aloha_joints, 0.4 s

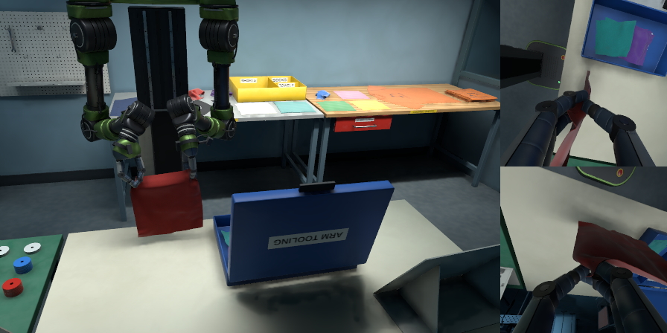R joints -37 -18 137 -46 -105 -84, 377 -116 240, 35 13 -93, -35 94 0, 0, tips 0 0 144, 12 4 148, -12 1 145. L joints -36 -9 135 -29 -96 -148, 375 79 255, -1 6 -100, 99 15 0, 0, tips 0 1 144, 12 -2 146, -12 -4 147. Torso joints 743. Base. Camera 1541 4 864, -87 21 -44, 22 98 3
[-0.628, -0.153, 2.350, -0.504, -1.671, -2.577, 0.00, 0.000, 0.001, 0.144, 0.012, -0.002, 0.146, -0.012, -0.004, 0.147, -0.638, -0.314, 2.385, -0.807, -1.827, -1.466, 0.00, 0.000, 0.000, 0.144, 0.012, 0.004, 0.148, -0.012, 0.001, 0.145, 0.743, 0.000, 0.000, 0.000]

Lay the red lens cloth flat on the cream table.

[-0.531, -0.137, 2.223, -0.393, -1.568, -2.602, 0.00, 0.000, -0.025, 0.126, 0.012, 0.021, 0.133, -0.012, 0.021, 0.132, -0.591, -0.276, 2.248, -0.785, -1.776, -1.410, 0.00, 0.000, 0.026, 0.125, 0.012, -0.023, 0.131, -0.012, -0.020, 0.133, 0.743, 0.000, 0.000, 0.000]
